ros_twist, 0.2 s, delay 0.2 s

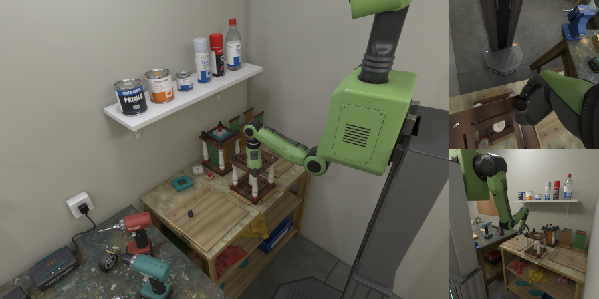R 451 -169 237, 30 -45 -84, -45 71 -54, 37, tips 15 21 125, 24 72 125, 6 73 126, -10 40 66. Base. Camera -13 730 1067, 47 -66 -58, -84 -55 -5

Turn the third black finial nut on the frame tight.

twist: {linear: {x: -0.006, y: -0.003, z: 0.002}, angular: {x: 0.01, y: -0.06, z: 1.14}}
gripper: {position: 0.037}
thumb: {thumb_x: 0.000, thumb_y: 0.000, thumb_z: 0.000}
index: {index_x: 0.000, index_y: 0.000, index_z: 0.000}
middle: {middle_x: 0.000, middle_y: 0.000, middle_z: 0.000}
ring: {ring_x: 0.000, ring_y: 0.000, ring_z: 0.000}
cmd_vel: {linear: {x: 0.000, y: 0.000}, angular: {z: 0.00}}
